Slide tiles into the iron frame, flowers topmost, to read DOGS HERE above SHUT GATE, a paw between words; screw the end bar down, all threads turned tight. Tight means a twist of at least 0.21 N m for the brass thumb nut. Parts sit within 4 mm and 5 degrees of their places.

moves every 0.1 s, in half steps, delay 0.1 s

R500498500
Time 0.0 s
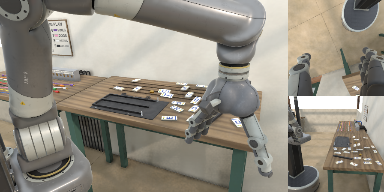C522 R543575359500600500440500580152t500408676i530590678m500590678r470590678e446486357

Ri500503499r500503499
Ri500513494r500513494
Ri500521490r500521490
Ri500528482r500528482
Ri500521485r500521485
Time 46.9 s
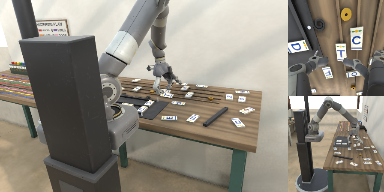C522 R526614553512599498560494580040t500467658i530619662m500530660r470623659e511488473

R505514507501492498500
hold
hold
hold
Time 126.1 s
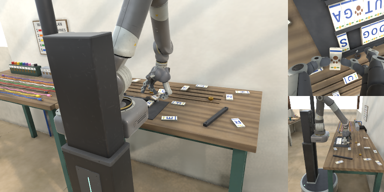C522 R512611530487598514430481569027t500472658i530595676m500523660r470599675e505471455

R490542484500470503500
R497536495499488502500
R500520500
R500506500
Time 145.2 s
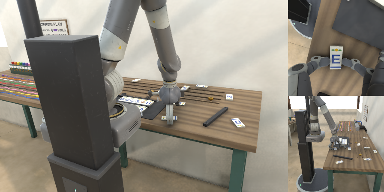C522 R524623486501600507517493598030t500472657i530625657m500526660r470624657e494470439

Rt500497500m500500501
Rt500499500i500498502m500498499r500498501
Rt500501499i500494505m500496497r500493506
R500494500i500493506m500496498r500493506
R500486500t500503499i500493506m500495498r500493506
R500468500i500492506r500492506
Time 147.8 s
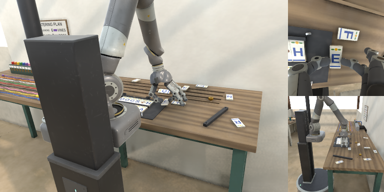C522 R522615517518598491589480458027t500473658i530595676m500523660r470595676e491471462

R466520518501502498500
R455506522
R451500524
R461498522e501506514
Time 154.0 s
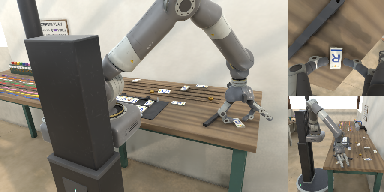C522 R597622466507600500600493502040t500467658i530625657m500530660r470625657e526491426

hold
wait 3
Rt500505500m500495500
hold
hold
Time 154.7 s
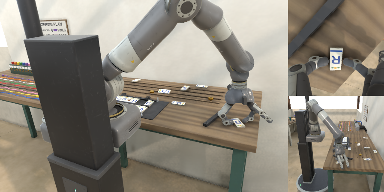C522 R598623466507600500600493502039t500467657i530625657m500530660r470625657e527492426

Rt500504500m500495500
Rm500495500
hold
Rt500499500i500499501m500498499r500499501
Rt500501499i500495504m500496498r500496504
R499494502i500493506r500493506
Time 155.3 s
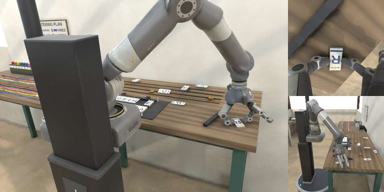C522 R598623466507600500600493502029t500472658i530625657m500524660r470624657e527492426

R499484502t500503499i500492506m500495498r500492507
R496468502500498500500i500492506r500493505
R493450505500494500500t500504499i500492506m500495499r500495503
R476444516500480500500i500492505r500495503
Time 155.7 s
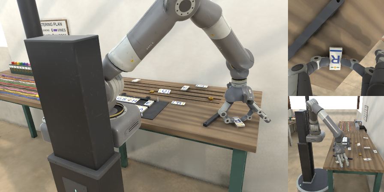C522 R597620466507600500600493502027t500472657i530616663m500522659r470616665e525490426

R449454532500458497500i500492505m500494498r500492505e460468492
R424468549500438497500t500504499i500492505r500492505
R407480560503422497500i500492505r500492505
R399488566503414497500i500492504r500492505
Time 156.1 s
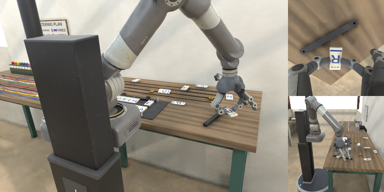C522 R587610473509600503594491532027t500472658i530607669m500523660r470608670e516483425

R398490568503412497500i500492504r500492504e472484487
R396492569503412500500i500493504e484494481
R398492568504412501500
R399496569506412500500i500497502r500496501
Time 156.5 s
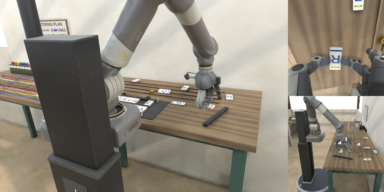C522 R564608488507599510553488584027t500472658i530598674m500523660r470598675e508478423

R399500569506412502500
R398504571505412504500e536526489
R398506571506412502500e548532499
R398506571506412502500e556536511
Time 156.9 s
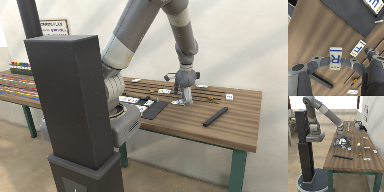C522 R541608504499599515488485598027t500472658i530595676m500523660r470594676e510480421

R398506571505414504500
R406512567503418505500
R417520561503426505500
R438530545503446505500
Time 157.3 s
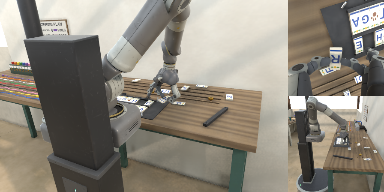C522 R519611519487598513430482569027t500472658i530595676m500523660r470594676e523488428

R464542524503470503500
R484538510502488501500
R495524503
R500510500500500500500
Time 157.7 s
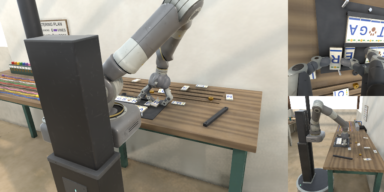C522 R509619526482598510414479547027t500472658i530595676m500523660r470594676e531495438

R501502498
hold
hold
hold
hold
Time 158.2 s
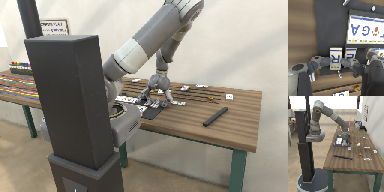C522 R509621526482598510414479547027t500473658i530595676m500523660r470594676e532496439

R499498502t500502499m500497499
R497498500t500501500m500499500
R496498502t500498500m500502500
R492498503t500497500m500503500
R485498508t500495500m500505500
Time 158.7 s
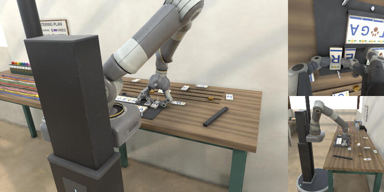C522 R509621526482598510414479547028t500472658i530595676m500523660r470594676e531496439

R476498513t500494500i500513493m500507500r500513494
R463498519i500517491r500520489
R456498523i500517490r500517490e500502531
R462498520i500516489r500516489
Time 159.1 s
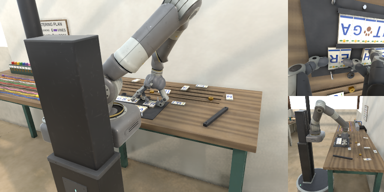C522 R502621530482598509414480547040t500467658i530608670m500530660r470608669e531495444

R476498513i500512491r500512491
R489498507i500510491r500511492
Ri500506495
hold
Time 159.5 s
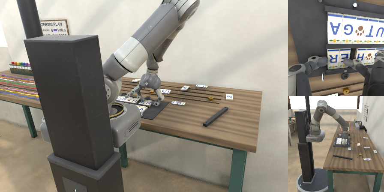C522 R498621532482598509414480547042t500465658i530621660m500531660r470623658e530495448

Rt500501500i500505496r500501499
Ri500502498
Ri500501499
R500496500i500502498
R500486500
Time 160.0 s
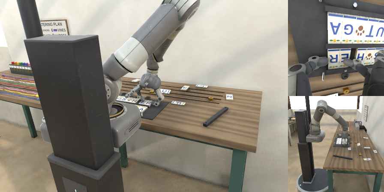C522 R498621532482598510414479547041t500466658i530623659m500531660r470625657e530495448

R502474501t500501500
R514462512
R532456524500500497500
R555464544498500496500
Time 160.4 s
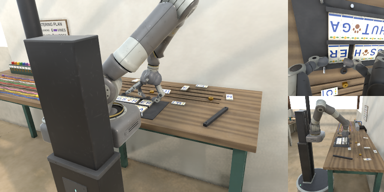C522 R500615534482598510414480547040t500467658i530623659m500531660r470625657e529494446

R573476559
R584484568497502497500e522530545
R588488570497502495500e518530552
R588492572497500492500e515530557
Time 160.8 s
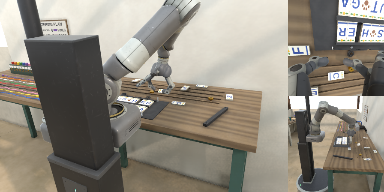C522 R517610547484598508414483548040t500467658i530623659m500531660r470625657e532497452

R588494572498500493500e512534560
R589500571498502493500e512538563
R589504571498502493500e510544566
R588508572498502493500e506548570
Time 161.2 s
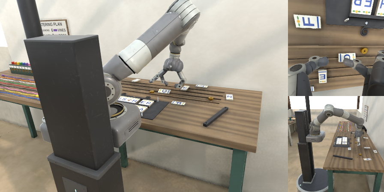C522 R537609563488599505413487549040t500467658i530623659m500531660r470625657e535505465

R587510571498502493500e502552572
R579516562499500492500e500552568
R564522552499500492500e499550557
R541522532e499536538
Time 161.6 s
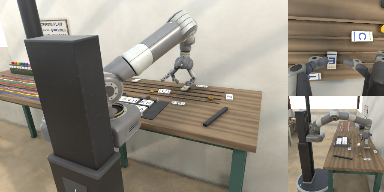C522 R555613577492600503413492549040t500467658i530623659m500531660r470625657e536516481

R518518516
R505508504
hold
R500498500
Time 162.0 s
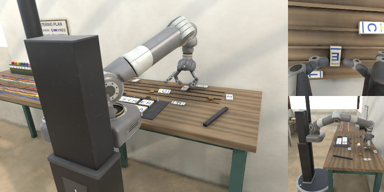C522 R559616580494600503413493549040t500467658i530623659m500531660r470625657e536522487

hold
hold
R500508500
R502518501
R502522501
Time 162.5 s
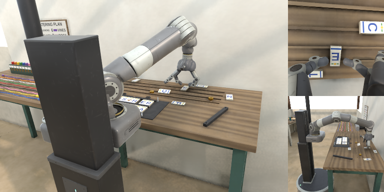C522 R559617580494600504413493549040t500467658i530623659m500531660r470625657e536522486

R500520500
R500512500
hold
hold
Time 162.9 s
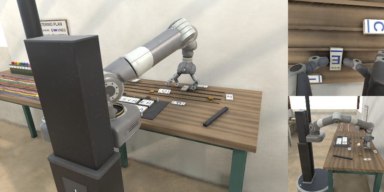C522 R559621581494600504413493549040t500467658i530623659m500531660r470625657e536524487

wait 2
Rt500505500i500502498m500495500
hold
Rt500505500m500495500
Rt500504500m500495500
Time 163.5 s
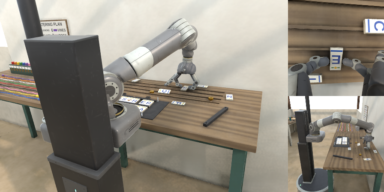C522 R559621581494600504413493549035t500470658i530623659m500528660r470625657e536524487

Rm500495500
Rt500503500m500495500
Rt500499499i500502498m500498498r500499501
Rt500501498i500499501m500495497r500494505
R501494498i500496503r500493506
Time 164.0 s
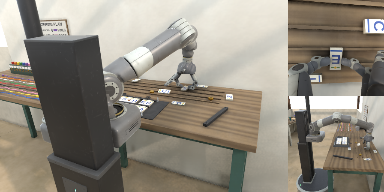C522 R559621581494600504413493549028t500472658i530622660m500524660r470624657e536524487

R501486498t500503499i500494505m500495499r500493506
R495472496i500494505m500495499r500492506
R491454492t500504499i500492506r500492506
R477450475500500503500t500505499m500494498r500492506
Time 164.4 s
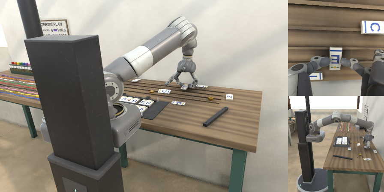C522 R559617580494600504413493549027t500472658i530616664m500522660r470615665e536522486

R458460451i500494504r500492505e505454444
R441472431502500504500i500495503r500492505
R430480422503500505500i500494504r500493504
R422486415502498507500t500504498i500494504m500493497r500493504
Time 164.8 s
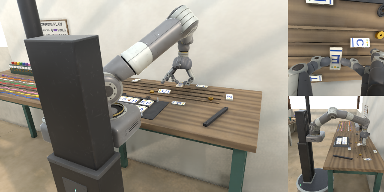C522 R548609568492600505413491549027t500473658i530608670m500523661r470606671e536512475

R422488413501498508500e495456417
R424494414503500508500i500498501r500495503
R424502414503500508500
R422506413501498508500
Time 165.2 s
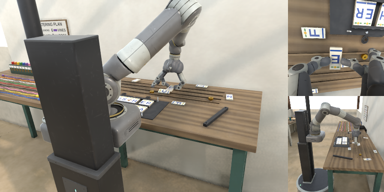C522 R531608549488599508414486548027t500473658i530603673m500523661r470600674e534500456

R424508414502498507500i500498501e486476430
R428514421502498507500
R438524428502498507500
R455534451500500506500
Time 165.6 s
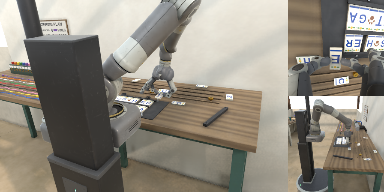C522 R514611531484598510414481547027t500473658i530602673m500523661r470599675e530494441

R475542474i500498501
R491538489
R498522499
R500508500
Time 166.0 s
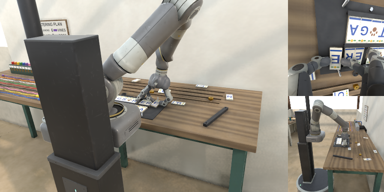C522 R509620526482598510414480547027t500473658i530601674m500523661r470599675e530494439

R500502500
hold
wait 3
R497498500t500502499m500497499
Rt500500499m500499500
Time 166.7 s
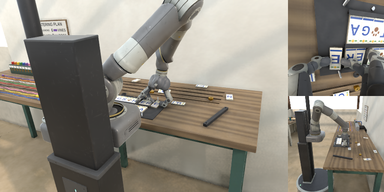C522 R509621526482598510414480547027t500473658i530600674m500523661r470599675e531495439

R497498500t500498500m500502500
R499498502t500497500m500503500
Rt500495500i500502499m500506500r500502499
Rt500495500i500512492m500507500r500513492
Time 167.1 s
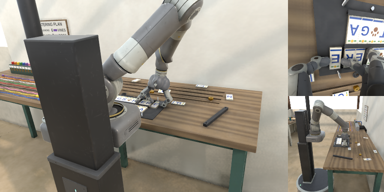C522 R509621526482598510414480547030t500471658i530600674m500525661r470599675e531495440

Ri500518488r500515491
R495498503t500498500i500518487m500503499r500515490
R481498510i500514490r500513490
R469498515i500508493r500510492
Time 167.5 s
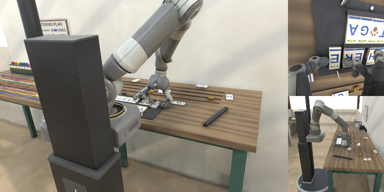C522 R508621527482598510414479547040t500467658i530618663m500530660r470614666e531495440

R461498522i500505496r500509492e501502527
R459498523
R467498517t500501500
R478498510
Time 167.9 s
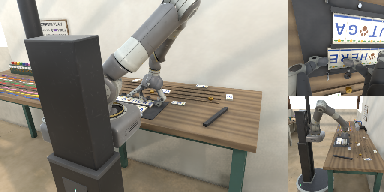C522 R500621531482598510414480547041t500466658i530625657m500531660r470623658e530495446

R490498505r500501499
R496498502t500502500
hold
Rt500503499
Rt500504499
hold
R496498502t500505499
R496486502
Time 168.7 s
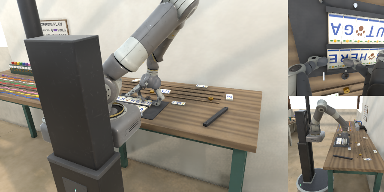C522 R498621532482598510414480547042t500465658i530624657m500531660r470624657e530494448

R499474504502502501500t500506499
R509462508500516500500
R522456514498536499500t500503499
R540468524497564497500t500499500
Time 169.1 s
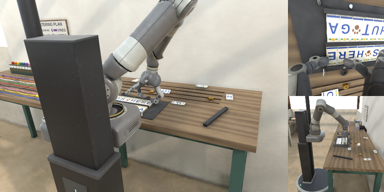C522 R499616533483598511417480551038t500469658i530624657m500531660r470624657e528492446

R557482532497586497500t500498500
R564488539495596496500t500498500e459470533
R566490540494600498500
R567492541496602499500t500499500
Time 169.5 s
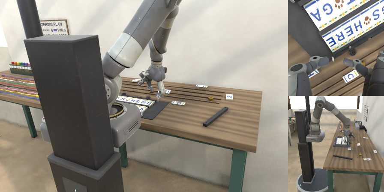C522 R510611540493599515461483590039t500468658i530624657m500531660r470624657e519484449

R567492541496602499500
R566492540496600499500
R567492541494600500500e492510559
R568492540494602500500e503520558
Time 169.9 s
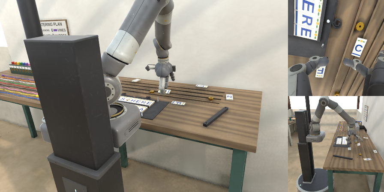C522 R525610549504599512537487592039t500468658i530624657m500531660r470624657e512482462

R570494541496602502500
R569496543497600503500
R567498541497600503500
R568500540499602504500e517542554
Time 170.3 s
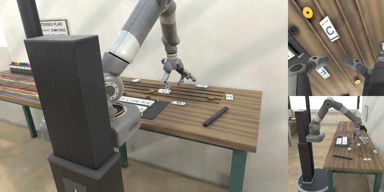C522 R541609558507600503592492539039t500468658i530624657m500531660r470624657e513487475

R568502540502602504500e521546549
R571504540502600504500e519548548
R570504541503600503500e517552548
R568504540503600503500e516554546
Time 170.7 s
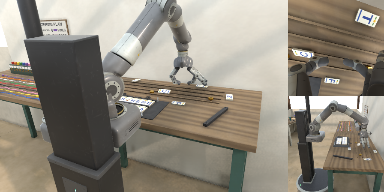C522 R556609567503600498592497461039t500468658i530624657m500531660r470624657e517497486

R567504539503600503500e516556543
R568504540504600501500e515560541
R568504540506600500500e514564539
R568504540507602498500
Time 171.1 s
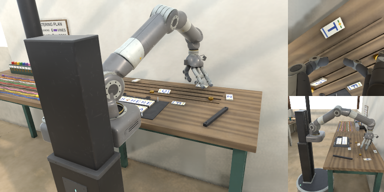C522 R571611575499600499538500407039t500468658i530624657m500531660r470624657e521511497

R567506539507598498500
R558514534505582497500
R545522525505564497500
R525522516504538498500
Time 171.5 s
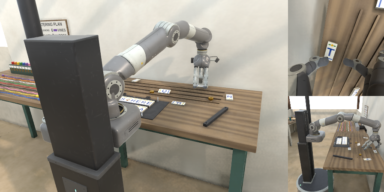C522 R586613584501600503466503406039t500468658i530624657m500531660r470624657e523528506

R512518508503516497500
R506510502
hold
R500498500
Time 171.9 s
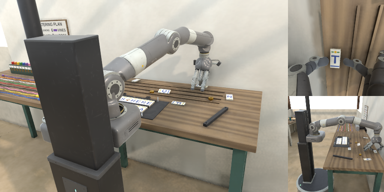C522 R589617586503600504449505414039t500468658i530624657m500531660r470624657e524534508

hold
R500498500500500500500
hold
hold
R498480499500496500500
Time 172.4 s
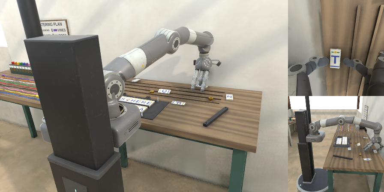C522 R589618586503600505449505414039t500468658i530624657m500531660r470624657e524534508

R497466495501490498500
R490466484504472498500
R482478474507452498500
R479482472510440498500
